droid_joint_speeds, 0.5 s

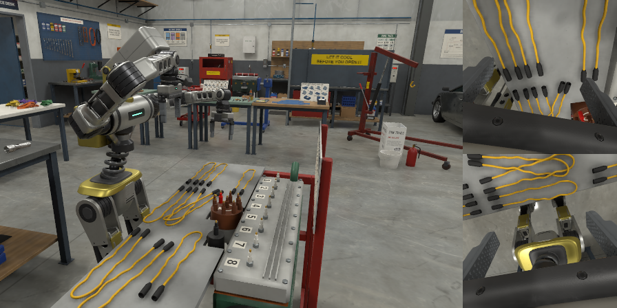R joints 124 22 -80 111 -52 98 -85, 277 -33 387, 0 0 -100, 0 -100 0, 110. L joints 57 89 -48 112 101 -95 92, 342 397 219, 0 -15 -99, 93 -37 5, 110. Torso joints 468. Base. Camera 830 -1159 610, -26 92 -28, 96 27 2

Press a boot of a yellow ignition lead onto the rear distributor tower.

[0.00, 0.00, -0.03, 0.02, -0.01, -0.03, 0.00, 0.00, 0.95, -0.19, -0.97, 0.04, -0.12, -0.02, 0.38, 0.00, 0.010, 0.000, 0.000, 0.000]
